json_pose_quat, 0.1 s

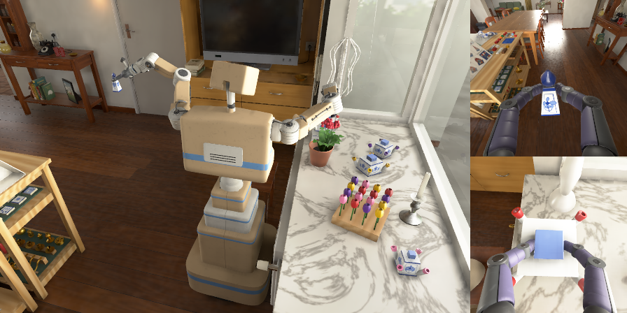R 647 -447 173, 58 1 -82, 2 -100 0, 40, tips 0 -28 145, 0 28 146. L 318 824 432, -2 90 -43, 100 3 0, 16, tips 0 17 145, 0 -15 146. Base. Camera -1254 -414 1110, 79 24 -56, 28 -96 -2
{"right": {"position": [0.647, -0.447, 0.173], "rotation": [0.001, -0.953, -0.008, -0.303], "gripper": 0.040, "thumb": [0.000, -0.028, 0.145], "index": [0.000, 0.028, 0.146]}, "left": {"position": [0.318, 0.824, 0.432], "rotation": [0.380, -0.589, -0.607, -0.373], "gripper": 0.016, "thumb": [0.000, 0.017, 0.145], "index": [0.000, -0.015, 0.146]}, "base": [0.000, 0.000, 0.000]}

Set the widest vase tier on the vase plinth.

{"right": {"position": [0.647, -0.447, 0.168], "rotation": [0.000, -0.953, -0.008, -0.303], "gripper": 0.025, "thumb": [0.000, -0.005, 0.138], "index": [0.000, -0.005, 0.132]}, "left": {"gripper": 0.001, "thumb": [0.000, -0.004, 0.136], "index": [0.000, 0.016, 0.129]}}
